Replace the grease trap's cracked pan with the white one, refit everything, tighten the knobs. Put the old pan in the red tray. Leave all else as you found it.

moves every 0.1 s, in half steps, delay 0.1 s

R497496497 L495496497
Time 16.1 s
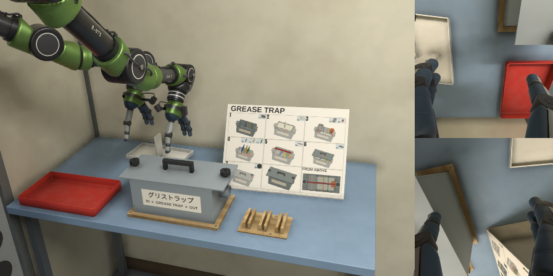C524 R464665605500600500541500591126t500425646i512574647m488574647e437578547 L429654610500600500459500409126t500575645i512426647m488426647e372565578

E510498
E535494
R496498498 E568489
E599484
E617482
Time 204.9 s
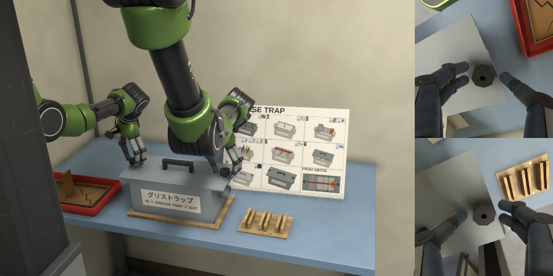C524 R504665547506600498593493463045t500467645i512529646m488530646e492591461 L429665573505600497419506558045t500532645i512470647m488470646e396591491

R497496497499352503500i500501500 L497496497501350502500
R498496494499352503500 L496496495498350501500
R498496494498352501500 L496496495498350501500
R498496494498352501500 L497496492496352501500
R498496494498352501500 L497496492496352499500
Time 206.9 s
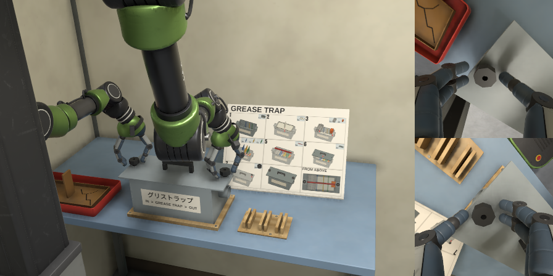C524 R504665547495600495417493445045t500468645i512530646m488530646e482594456 L429665572494600497594507534044t500532645i512470647m488470646e387594489

hold
L500500500
hold
hold
R499498498500502500500t500507500i500493500m500493500 L499498498502502499500t500493500i500508500m500507500
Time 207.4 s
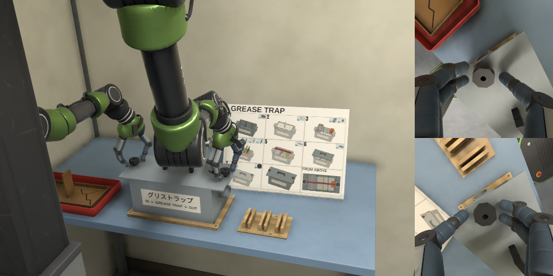C524 R505665548496600496428495431045t500468645i512530646m488530646e483595452 L430665573496600497587505549044t500532645i512470647m488470646e386595486

R499498498500506500500t500512500i500488500m500489500 L499498498502506499500t500489500i500511500m500511500
Rt500503500i500499500m500499500 Lt500497500i500501500m500501500
Rt500509497i500493498m500493498 Lt500491497i500507498m500507498
Rt500521492i500484495m500483495 L499498498t500479492i500516495m500516495
Rt500532484i500474490m500474490 Lt500468484i500527489m500527490
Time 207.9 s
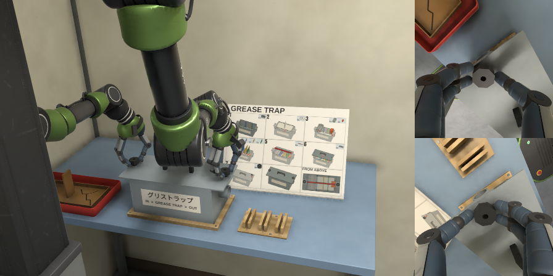C524 R505665548496600497426495433024t500480644i512521646m488521645e483595453 L430665573496600498588505547025t500521644i512481645m488479646e386595486

Rt500531484i500474490m500474490 Lt500469483i500524490m500526489
R499498496500508500500 L499498496500506500500t500469484m500526489
R499498496500544500500t500529485 L498498494501544502500t500470485
R498498494500586500500 L498498494501586502500
R498498494500622500500m500476490 L498498494500622500500
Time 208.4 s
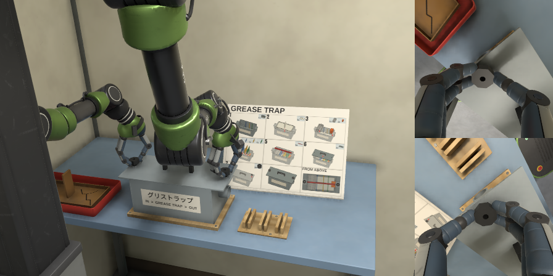C524 R505665548495600497414494449022t500481643i512520645m488520645e483594455 L430665573494600499595506529022t500520643i512482645m488480645e386594488

R498498494500640500500 L498498494500640500500
R498498494499646498500t500528486i500476491 L496498495497648499500
R498498494499648498500 L496498495497650499500
R499498496497650499500 L496498495497650499500
R497498497497650499500 L494498496497650499500
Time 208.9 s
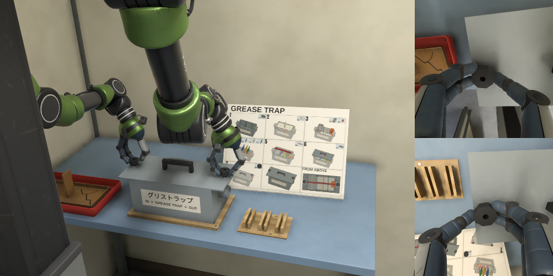C524 R505665547494600504411493546022t500481643i512520646m488520645e484586470 L430665572495600505575507435022t500520643i512482645m488480645e391586502

R497498497497650499500t500527487i500477490m500477491 L495498497498650501500
R497498497497650499500 L495498497496650501500
R497498497496650501500 L493498498497650503500
R497498499496650501500 L494498500499650503500
R497498499499650503500 L494498500499650503500
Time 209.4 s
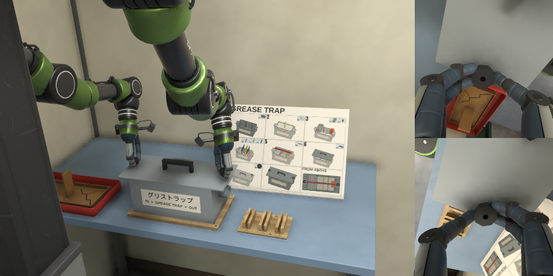C524 R504666547500600506496494600022t500481643i512520646m488520645e489576482 L430665572502600506480506402022t500520643i512482645m488480645e399576512

R497498499499650503500 L494498500499650503500
R499498498499650503500 L494498502499650503500
R499498498499650503500 L494498502501650504500
R499498498501650502500 L496498501501650504500
R499498498501650502500 L497498503501650504500
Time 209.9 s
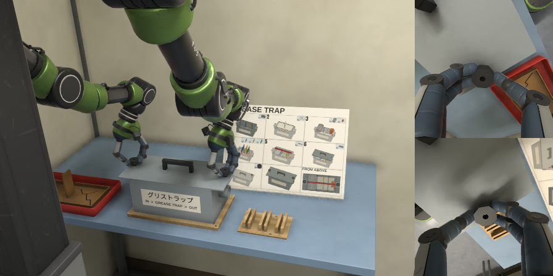C524 R504666547505600503579494561022t500481643i512520646m488520645e494579479 L429665572506600502409506459022t500520643i512482645m488480645e403579508

R499498498501650502500 L497496503501650504500
R501498497501650502500 L497496503503650501500t500471486i500522491
R501498497501650502500t500526487i500478491m500478491 L498498501503650501500
R501498497503650501500 L497498499503650501500
R501498497503652501500t500526488 L499498498503648501500
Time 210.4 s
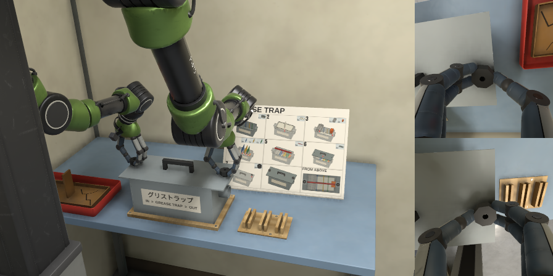C524 R504666548506600496587493452022t500480643i512520646m488519645e491591460 L429666573505600495427507568022t500520643i512482645m488480646e396591490

R501498497504650501500t500527487 L499498498503648501500
R501498497504644501500 L499498496504642501500
R501498497504636499500 L499498496504634501500
R501498497504604499500 L499496496504602499500
R499498498504562499500 L499496496504560499500t500472487i500521492m500525490
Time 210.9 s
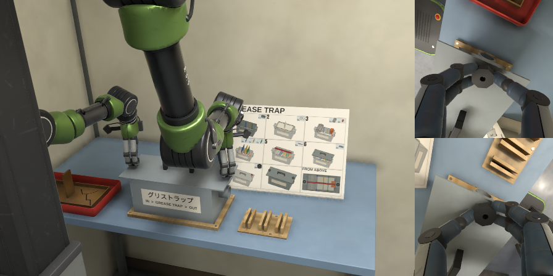C524 R505666548500600493509493401022t500480643i512520646m488519645e486596450 L430666573498600494515506599022t500520643i512482645m488480646e388596482

hold
hold
hold
Lt500473488i500519492m500523491
Rt500518493i500485495m500485495 Lt500482493i500513495m500516495
R499498496502496499500t500504499i500496499m500496499 L499498498500496500500t500496499i500503499m500504499
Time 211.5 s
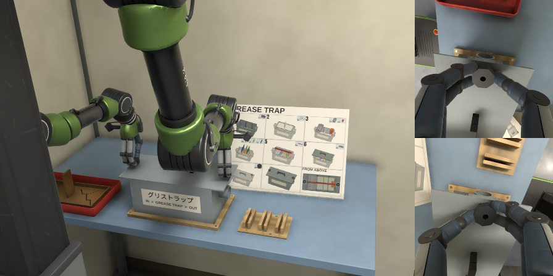C524 R505666548500600495497495400022t500480644i512520646m488520645e485596449 L430665573498600496526505596022t500521644i512483646m488480646e387596481

Rt500499500i500501500m500501500 Lt500501500i500499500m500499500
R499496496500496500500t500498500i500502500m500502500 L499496498500496500500t500502500i500498500m500498500
R499496498500484500500t500498500i500503500m500503500 L499496498500484500500t500503500i500497500m500497500
R499496498500448500500t500496500i500506500m500506500 L499496498497448499500t500505500i500493500m500495500
R497496499500410500500t500492500i500509500m500508500 L499496498499410498500t500508500i500489500m500493500
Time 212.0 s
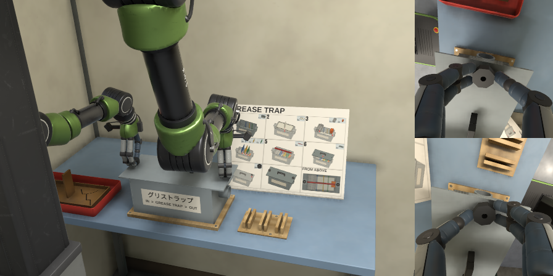C524 R505665547501600495508495400030t500476644i512524646m488523646e486596449 L429665573499600495516505599031t500525644i512479646m488476646e388596482

R497496497500378500500t500492501i500507501m500507501 L499496498500378500500t500506501i500491501
R497496499500362500500t500495501 L497496499501362502500
R497496499501354502500i500501500 L498496501503354501500
R498496501501352502500 L496498499503350501500
R497496499501350504500 L497498499501350502500
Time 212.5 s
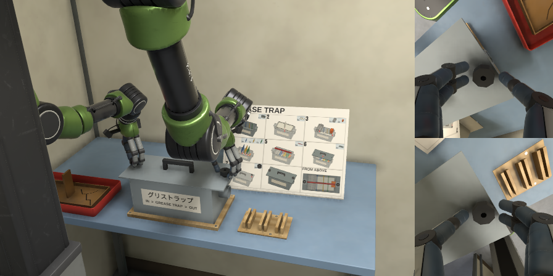C524 R504665547506600497585493448044t500468645i512530646m488530647e491592458 L429665573505600496430506571044t500531645i512470647m488470646e395592489

R497496497501350502500 L497498497501350502500
R499496496499350503500 L497496497498352501500
R498496494498352501500 L496496495498352501500
R498496494498352501500 L496496495498352501500
R498496494498352501500 L498496494498352501500
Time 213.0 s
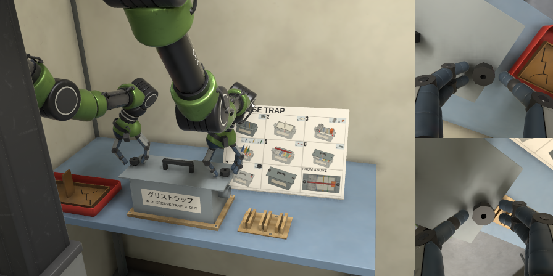C524 R505665547506600503592494539044t500468645i512530646m488530647e494584471 L430665573506600502402506484044t500531645i512470647m488470646e401584501

R498496494496352499500 L498496494497352499500
R498496494497352499500 L498496494497352499500
R500496494497352499500 L497496492497350499500
R500496494497350499500 L498496494497350497500
R501494496499350496500 L500496494497350497500
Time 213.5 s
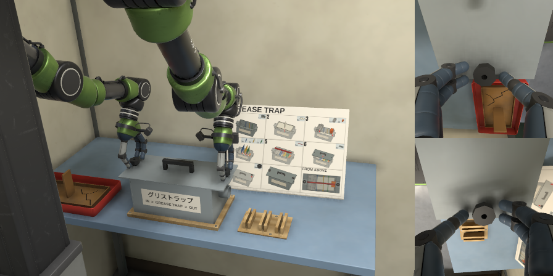C524 R505665547500600506512494599044t500468645i512530646m488530647e491577481 L430665573501600507466507406044t500531645i512470647m488470646e401576512

R501496496499350496500 L501496496499352496500
R501496497499352496500 L501496496499352496500
R503498497499352498500 L501496496499352496500
R502498499501352497500 L503498495499350496500
R504498499501350497500 L501498497501350497500
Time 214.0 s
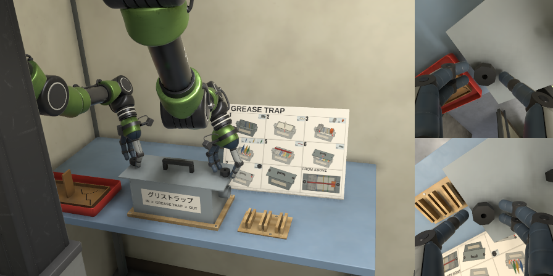C524 R505665547494600502414493550044t500468645i512530646m488530647e484585471 L430665573495600504572506431044t500531645i512470647m488470646e391585503

R502498499501350497500 L501498497501350497500
R501498497501350497500 L502498499501352497500
R499500498504352499500 L502500499503352497500
R500502500504362499500 L502502499503362497500
R503502501506404498500 L502502499503402497500
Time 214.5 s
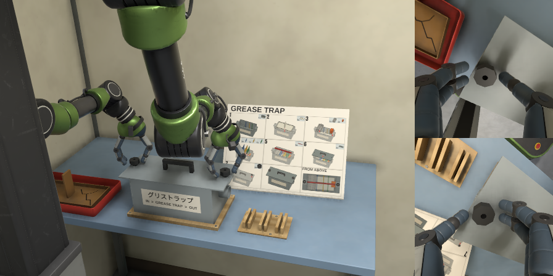C524 R505665547495600495414493450044t500468645i512530646m488530647e483594456 L430665573494600497596507528044t500531645i512470647m488470646e387594489

R503500501506448498500
hold
L500500500
hold
Rm500499500 Li500501500
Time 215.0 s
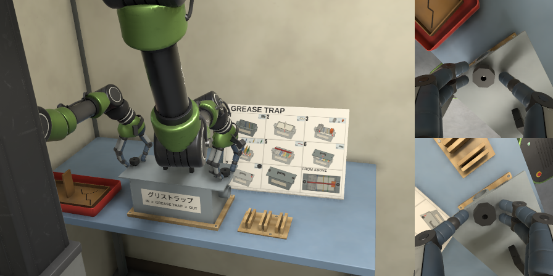C524 R505666547496600496427495431044t500468645i512530646m488530647e483595452 L430665573496600497587505549044t500531645i512470647m488470646e386595486

R499498498500502500500t500509500i500491500m500490500 L499498496502502499500t500491500i500510500m500509500
R499498498500504500500t500512500i500489500m500489500 L499498496502504499500t500496499i500503499m500502500
R499498498500506500500t500501500i500499500m500499500 Lt500485496i500512497m500512498
Rt500510497i500492498m500491497 L499498498500504500500t500496500i500505500m500504500
Rt500521492i500484495m500483494 Lt500503501i500503501
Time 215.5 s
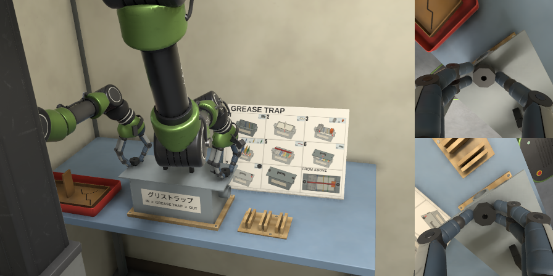C524 R505665547496600497426495433030t500476645i512523646m488522646e483595453 L430665573496600498588505548027t500523644i512480645m488478646e386595486

Rt500532484i500474490m500473489 L499498498t500502501i500498501m500499501
Rt500527487i500478491m500477491 Lt500487495i500509497m500510497
Lt500472488i500520492m500520492
R499498496500526500500i500479492 L499498498501528502500t500467483i500525489m500526489
R499498496500570500500 L499498496501570502500t500469484i500523490
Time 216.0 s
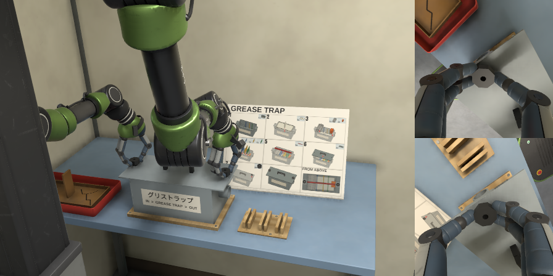C524 R505666548496600497424495436022t500480644i512520646m488519646e483595453 L430666573495600498589505545022t500521643i512482645m488480645e386595486

R499498496500610500500 L498496494501610502500i500523490m500525490
R498498494500634500500t500527487i500478491m500477491 L498496494500634500500t500470485
R498498494499644498500 L498496494499644498500
R498498494499648498500 L496496495497648499500
R498498494497650499500 L496496495497650499500
